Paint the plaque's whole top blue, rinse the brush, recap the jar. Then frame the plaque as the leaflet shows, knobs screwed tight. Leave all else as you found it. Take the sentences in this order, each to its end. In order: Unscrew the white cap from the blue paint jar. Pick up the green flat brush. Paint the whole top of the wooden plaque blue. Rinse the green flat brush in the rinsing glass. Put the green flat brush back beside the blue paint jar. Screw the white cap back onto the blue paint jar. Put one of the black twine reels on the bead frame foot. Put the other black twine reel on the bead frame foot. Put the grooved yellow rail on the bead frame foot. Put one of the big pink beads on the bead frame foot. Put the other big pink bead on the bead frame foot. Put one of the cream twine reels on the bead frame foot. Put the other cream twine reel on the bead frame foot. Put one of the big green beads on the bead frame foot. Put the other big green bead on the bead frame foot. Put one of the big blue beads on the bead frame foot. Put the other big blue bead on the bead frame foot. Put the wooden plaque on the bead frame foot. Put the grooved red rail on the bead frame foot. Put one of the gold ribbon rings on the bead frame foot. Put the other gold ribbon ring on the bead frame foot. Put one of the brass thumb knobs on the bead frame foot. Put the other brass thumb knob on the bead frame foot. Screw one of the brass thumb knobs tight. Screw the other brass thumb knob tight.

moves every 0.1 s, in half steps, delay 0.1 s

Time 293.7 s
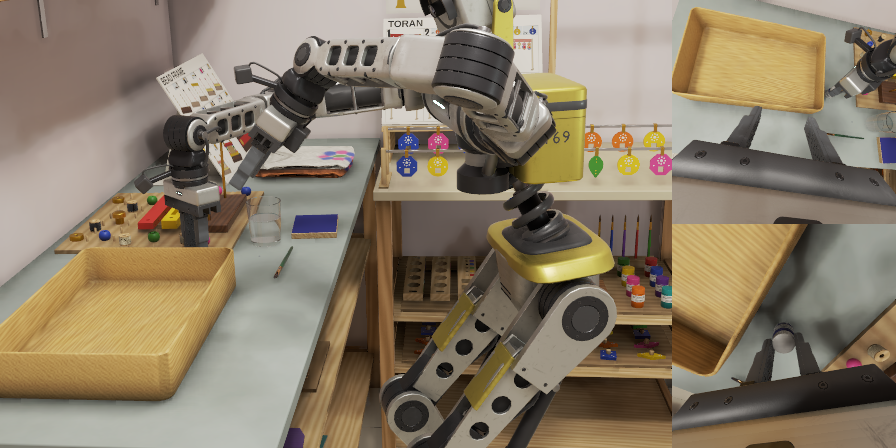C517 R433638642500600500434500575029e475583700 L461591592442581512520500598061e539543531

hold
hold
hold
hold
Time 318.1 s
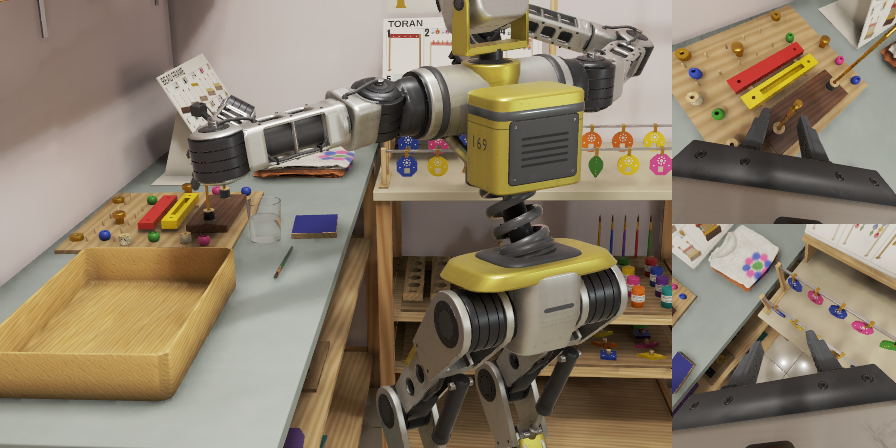C517 R563592773460581543574500568060e653571748 L430616701461573556582500557038e452582599

L497402506497502500495
L487436523487508499500
L477472539477514498496
L475502545472520498500
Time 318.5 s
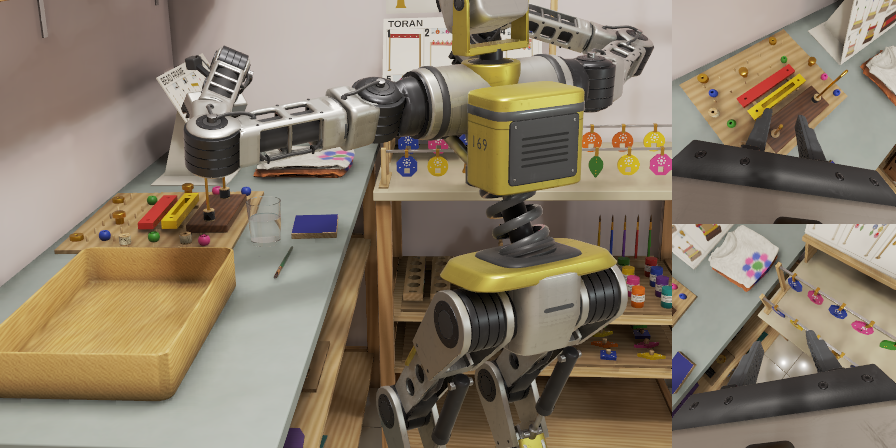C517 R563592773460581543574500568060e653571748 L427599706465579551585504552029e446577609

L477520542472522495497
L480536533473522494500
L484548529474522492497
L485554527476522491500
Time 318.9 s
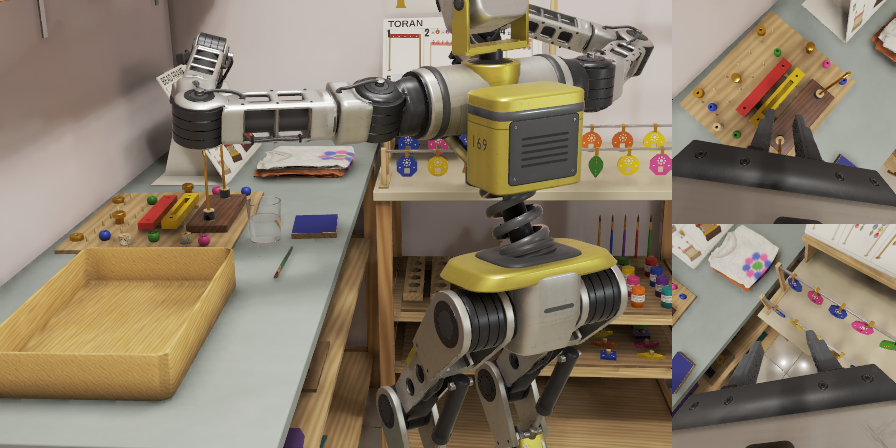C517 R563592773460581543574500568060e653571748 L423604713475589539592509537023e441571622

L485556525476524491497
L487556523474524492500e494482560
L487554523476524494497
L485552525477524492500
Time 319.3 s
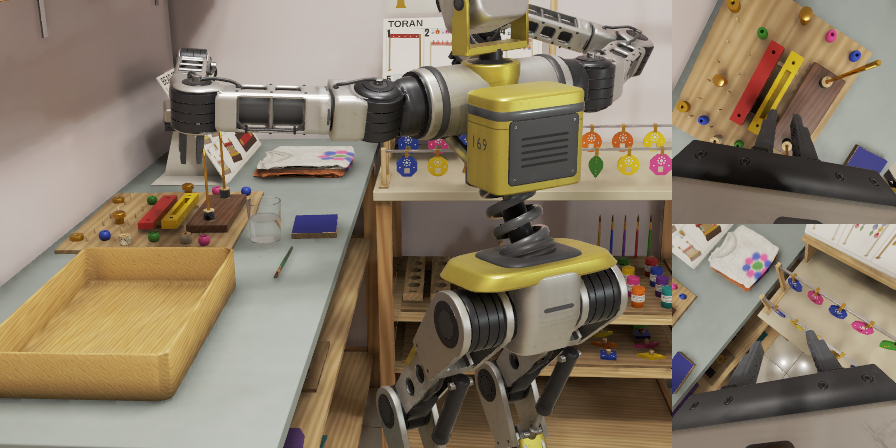C517 R563592773460581543574500568060e653571748 L420617718488596524598508518017e440568636

L485556522476524491497
L485552522476522491500
L487546520477520492500
L489536517483516495500
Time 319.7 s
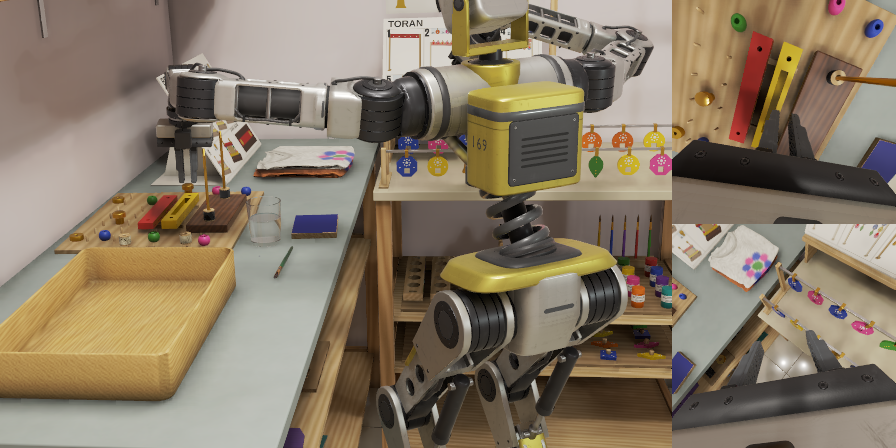C517 R563592773460581543574500568060e653571748 L417629724498600507600503499014e441569653

L493524510489512498500
L496512504
hold
L500500500500500500500
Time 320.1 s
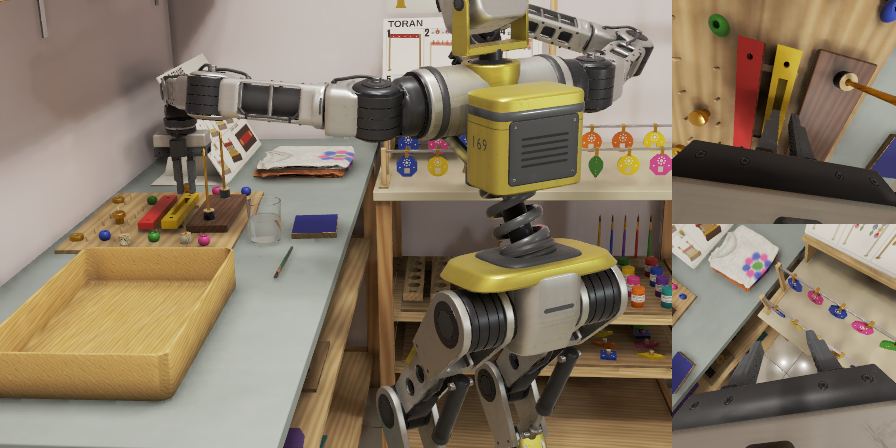C517 R563592773460581543574500568060e653571748 L416633726500600500600500491014e442570659

hold
L500502500
L500516500
L500530500
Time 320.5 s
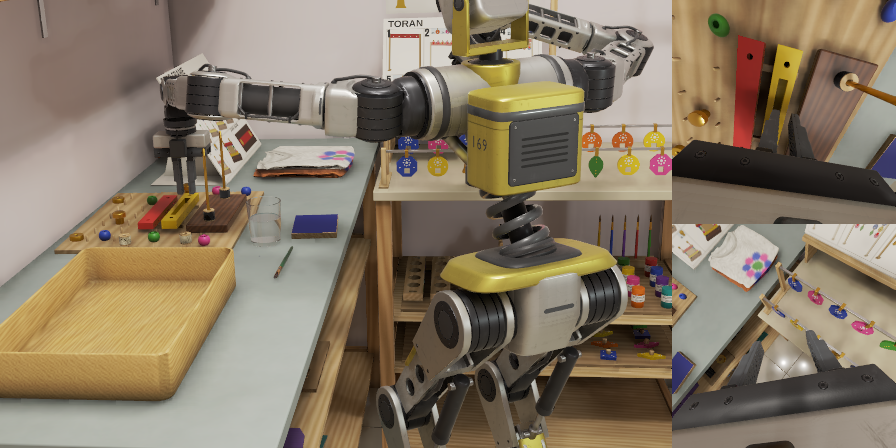C517 R563592773460581543574500568060e653571748 L416634726500600500600500491014e442571659

L500534500
L500530500
L500516500
hold
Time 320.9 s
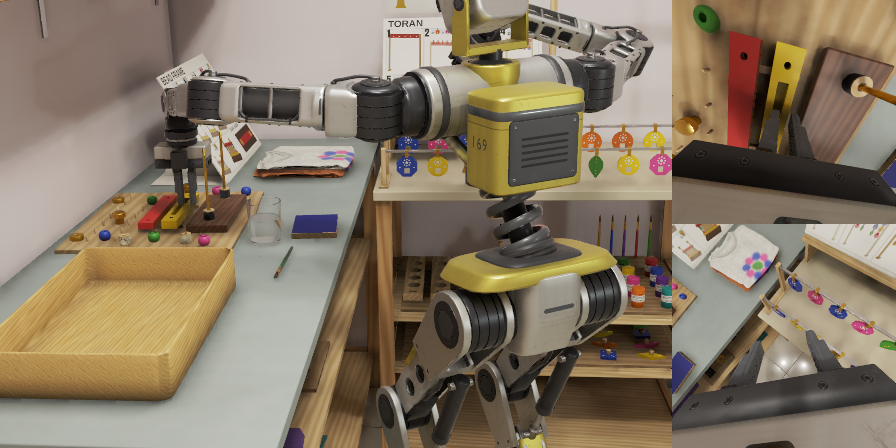C517 R563592773460581543574500568060e653571748 L416641725500600500600500491014e442573660

hold
L500500500500500500486
hold
hold
